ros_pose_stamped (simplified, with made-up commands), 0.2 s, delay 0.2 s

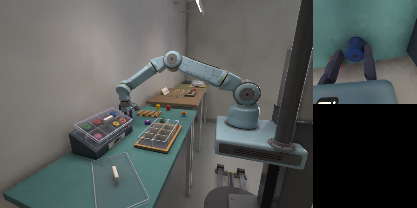R 711 99 32, 0 0 -100, 0 100 0, 44. Camera 192 870 375, 36 -89 -27, -93 -37 -3
pose: {position: {x: 0.7105, y: 0.0989, z: 0.0319}, orientation: {x: 0.001, y: -1.000, z: 0.000, w: 0.001}}
gripper: {position: 0.0440}

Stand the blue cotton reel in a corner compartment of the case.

pose: {position: {x: 0.7108, y: 0.0989, z: 0.0316}, orientation: {x: 0.001, y: -1.000, z: 0.000, w: 0.001}}
gripper: {position: 0.0300}
